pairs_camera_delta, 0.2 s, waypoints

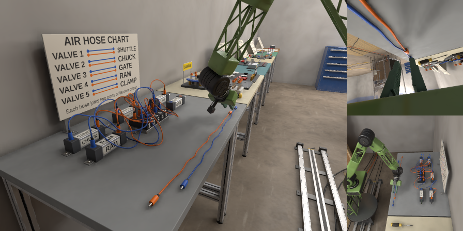R 261 -39 971, 46 38 80, -79 -24 56, 22. Base. Camera 371, 1 -93 -37

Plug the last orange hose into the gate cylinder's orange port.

position x=+6 y=+0 z=+11 rotation rx=+2.3 ry=-1.3 rz=-2.7 grip=-5 | base forward=+0 left=+0 turn_left=+0.0
